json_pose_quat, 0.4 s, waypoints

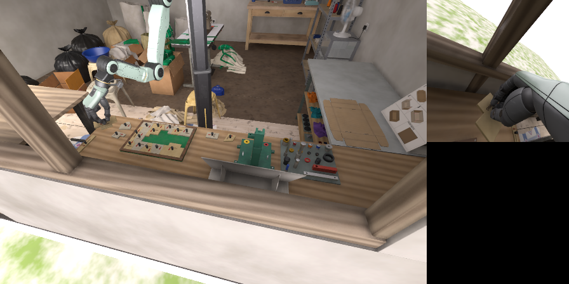R 425 527 295, 0 0 -100, 79 62 0, 5, tips 19 44 149, 31 67 150, 8 68 150, -13 51 69. Base. Camera -7 1377 886, -10 -71 -70, -99 16 -2
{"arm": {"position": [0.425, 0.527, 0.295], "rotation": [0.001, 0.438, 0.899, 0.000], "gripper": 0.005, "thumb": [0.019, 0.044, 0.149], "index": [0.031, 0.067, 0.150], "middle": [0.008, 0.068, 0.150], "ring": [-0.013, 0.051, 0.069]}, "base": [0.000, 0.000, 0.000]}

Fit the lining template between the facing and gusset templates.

{"arm": {"position": [0.395, 0.501, 0.255], "rotation": [0.000, 0.223, 0.975, 0.001], "gripper": 0.000, "thumb": [0.020, 0.050, 0.147], "index": [0.030, 0.063, 0.148], "middle": [0.008, 0.063, 0.148]}}
